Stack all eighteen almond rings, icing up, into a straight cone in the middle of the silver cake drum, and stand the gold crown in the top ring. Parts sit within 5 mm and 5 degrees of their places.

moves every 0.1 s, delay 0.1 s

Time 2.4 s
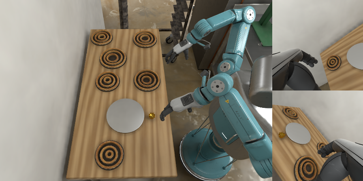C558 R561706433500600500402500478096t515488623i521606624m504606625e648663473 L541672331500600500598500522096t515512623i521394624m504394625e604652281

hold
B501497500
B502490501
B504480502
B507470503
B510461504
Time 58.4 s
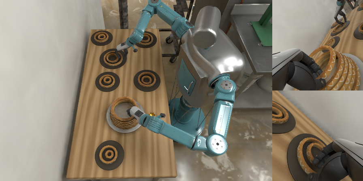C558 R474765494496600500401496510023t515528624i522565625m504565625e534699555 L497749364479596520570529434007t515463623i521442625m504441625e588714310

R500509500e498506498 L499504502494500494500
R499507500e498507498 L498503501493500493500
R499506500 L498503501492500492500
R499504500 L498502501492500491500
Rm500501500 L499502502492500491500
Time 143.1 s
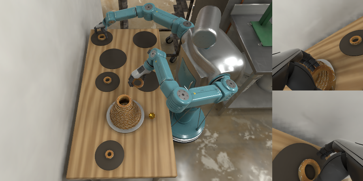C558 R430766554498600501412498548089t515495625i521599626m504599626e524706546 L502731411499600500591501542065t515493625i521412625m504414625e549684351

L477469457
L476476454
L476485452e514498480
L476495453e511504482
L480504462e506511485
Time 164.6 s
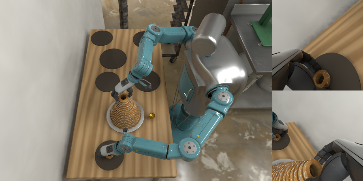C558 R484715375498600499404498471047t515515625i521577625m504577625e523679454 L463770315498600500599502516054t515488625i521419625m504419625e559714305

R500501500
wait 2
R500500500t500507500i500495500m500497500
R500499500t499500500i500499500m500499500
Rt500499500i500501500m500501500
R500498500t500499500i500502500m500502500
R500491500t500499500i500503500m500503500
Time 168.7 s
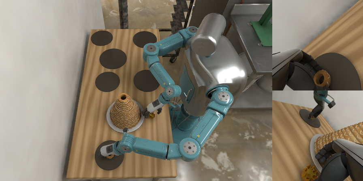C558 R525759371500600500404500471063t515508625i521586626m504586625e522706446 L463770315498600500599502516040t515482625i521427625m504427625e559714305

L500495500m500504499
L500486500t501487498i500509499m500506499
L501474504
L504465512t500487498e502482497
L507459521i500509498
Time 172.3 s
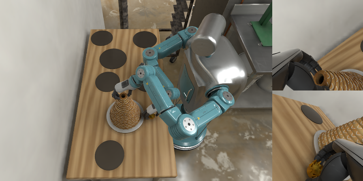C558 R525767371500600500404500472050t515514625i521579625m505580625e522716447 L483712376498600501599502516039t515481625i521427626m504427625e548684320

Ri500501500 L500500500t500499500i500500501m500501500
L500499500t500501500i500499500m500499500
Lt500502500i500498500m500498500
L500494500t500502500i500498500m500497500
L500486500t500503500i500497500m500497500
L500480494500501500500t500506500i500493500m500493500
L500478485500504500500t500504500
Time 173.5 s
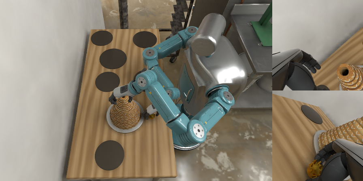C558 R525767371500600500404500472051t515514625i521579625m505580625e522716447 L483702360498600500600502500055t515488625i521419626m504418625e556683312

L501511445499514499500
L501517446499514500500
L500522448500514500500
L500528453500512500500e515515487
L500534461499510500500e515515489
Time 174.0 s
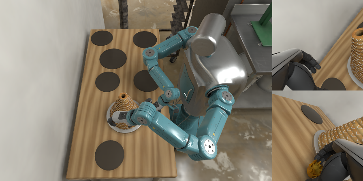C558 R525767371500600500404500472051t515514625i521579625m505580625e522716447 L484709331500600501597501475055t515488625i521419626m504418625e567693300

L501534473499507500500
L501529485500504499500
L500518494500502500500
L500508499
hold
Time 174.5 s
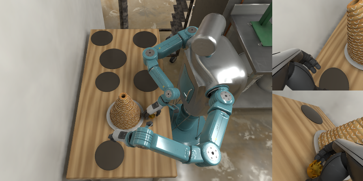C558 R525767371500600500404500472051t515514625i521579625m505580625e522716447 L484723319500600500593500464055t515488625i521419626m504418625e572699296

hold
hold
Rt500505500i500495500m499495500
hold
Rt500505500i500495500m500495500
Rt500505500i500495500m500495500
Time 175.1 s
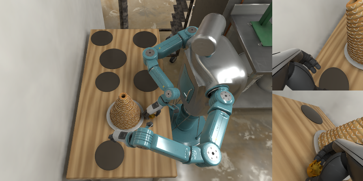C558 R525767371500600500404500472043t515518625i521575625m504576625e522716447 L484724319500600500593500464055t515488625i521419626m504418625e572699296

Rt500505500i500495500m500495500
Rt500505500i500495500m500495500
Rt500505500i500495500m500495500
Rt500506499i500495500m500495500
Rt500502499i500499500m501500500
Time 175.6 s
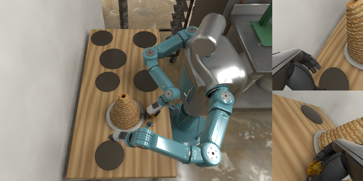C558 R525767371500600500404500472031t515523625i521569626m504569625e522716447 L484724319500600500593500464055t515488625i521419626m504418625e572699296

Rt500507498i500497499m500500499
Rt501511498i500495499m500498499
Rt501512498i500493498m500496499
R500495500
R500485500500499499500i499492498m500495499
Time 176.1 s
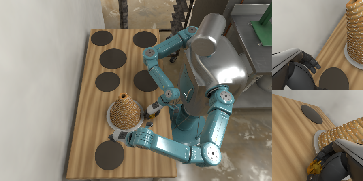C558 R525767371500600500404500472029t515525624i521569626m504570625e522716447 L484724319500600500593500464055t515488625i521419626m504418625e572699296

R497473501
R492461501500498500500e495472504
R487452502500497500500e495453506
R484448502500496500500e497447509 L500500500
R482447502500496500500e500448512
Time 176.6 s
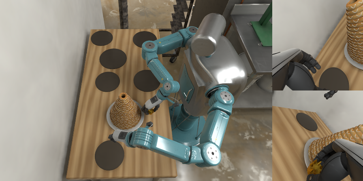C558 R522749372500600500405500469029t515524625i521568625m504569625e521704449 L484724319500600500593500464055t515488625i521419626m504418625e572700296

R482447502500496500500e503452513
R481447502500496500500e505455512
R481447503500496500500e509457512
R480448503500496500500e511460513
R478448503500495500500e512466508
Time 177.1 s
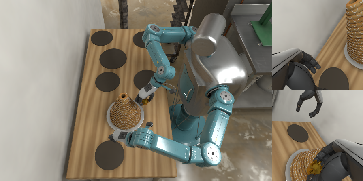C558 R512721373500600500408500462029t515524625i521568625m504569625e523679455 L484724319500600500593500464055t515488625i521419626m504418625e572700296

R473454503500495500500e508479507
R467464503500495500500e503492504
R460477504500494500500e499500502
R456490504500494500500
R459499504500494501500
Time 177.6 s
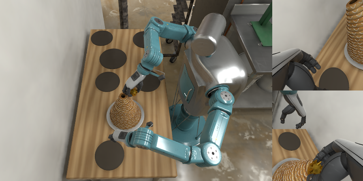C558 R495703375501600500412501453029t515524625i521568625m504569625e526670458 L484724319500600500593500464055t515488625i521419626m504418625e572699296

R470505503500495501500
R482505502
hold
R499501500
hold
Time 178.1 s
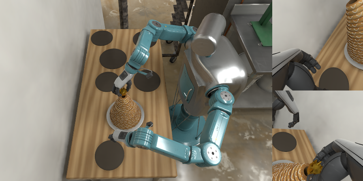C558 R484704376500600500415500448029t515524625i521568625m504569625e524674457 L484724319500600500593500464055t515488625i521419626m504418625e572699296

hold
R500503498
R500505496
R500506497
R500506499
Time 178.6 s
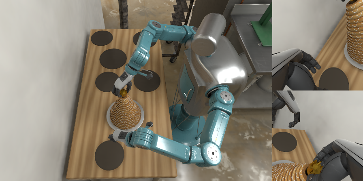C558 R484705375500600500415500448029t515524625i521568625m504569625e524675457 L484724319500600500593500464055t515488625i521419626m504418625e572699296

R500506500
R500506500
R500506500
R500505500
hold
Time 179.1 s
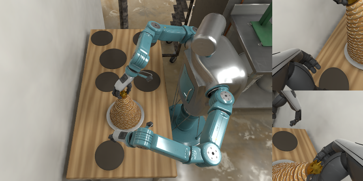C558 R484709375500600500414500448029t515524625i521568625m504569625e523676457 L484724319500600500593500464055t515488625i521419626m504418625e572699296

hold
R500500500
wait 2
Rt500505499i500497499m500498499
R500499500t500499500i500499500m500499500
Ri500501500m500501500
R500497500t500499500i500502500m500502500
R500490500t500499500i500503500m500503500
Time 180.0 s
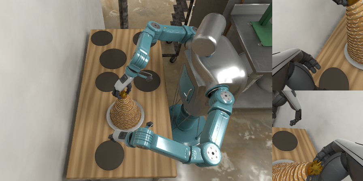C558 R484709375500600500414500448032t515522625i521569625m504569625e523677457 L484724319500600500593500464055t515488625i521419626m504418625e572699296

R500482501t500497500i500503500m500503500
R499477504500499500500t500495500i500505500m500505500
R497476510t500496500
R492479523500498500500t500498500e500487519
R488484536500497500500e496487534
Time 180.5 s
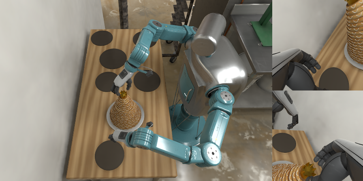C558 R484700377500600500415500447041t515519625i521574625m504575625e525673457 L484724319500600500593500464055t515488625i521419626m504418625e572699296

R485490547500497500500e491495544
R483496551500497500500e490503549
R483502552500496500500
R483506552500496499500
R483511552500496499500
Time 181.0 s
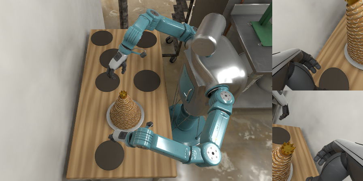C558 R476696400499600500418499442043t515518625i521575625m504576625e521671479 L484724319500600500593500464055t515488625i521419626m504418625e572699296

R484516550500497500500
R486522544500497500500
R488527537501497500500e501516533
R492526524
R496521511
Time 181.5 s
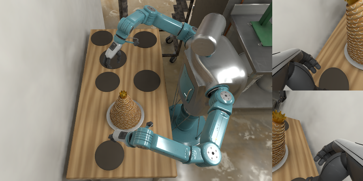C558 R469705424499600499422499438043t515518625i521575625m504576625e519681501 L484724319500600500593500464055t515488625i521419626m504418625e572699296

R499512503
R500504501500500499500
R500500500
hold
hold
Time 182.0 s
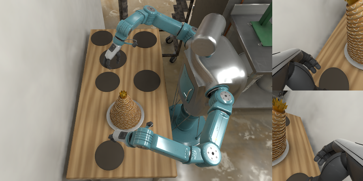C558 R468711428500600500422500437043t515518625i521575625m504576625e520683504 L484724319500600500593500464055t515488625i521419626m504418625e572700296

hold
hold
hold
hold
hold
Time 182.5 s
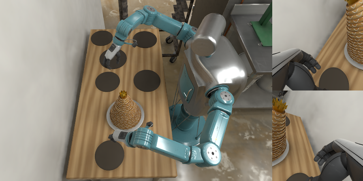C558 R468711427500600500422500437043t515518625i521575625m504576625e519683504 L484724319500600500593500464055t515488625i521419626m504418625e572700296

hold
hold
